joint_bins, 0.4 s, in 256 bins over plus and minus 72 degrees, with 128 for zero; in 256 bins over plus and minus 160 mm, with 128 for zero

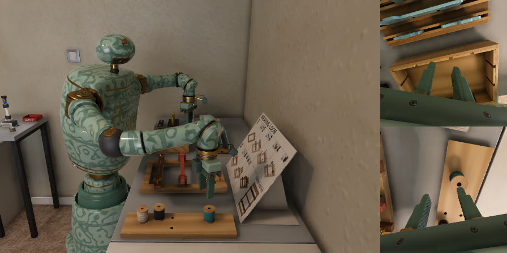R joints 90 41 -63 66 118 -126 28, 631 -348 111, -1 0 -100, 61 -79 -1, 48. L joints 99 66 -82 134 129 -115 -85, 396 262 127, 0 0 -100, -19 -98 0, 30. Torso joints 209. Base. Camera 797 -1134 602, -26 91 -32, 96 27 1

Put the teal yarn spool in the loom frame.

128 124 129 112 121 134 126 111 128 128 128 128 128 128 128 70 128 128 128 128
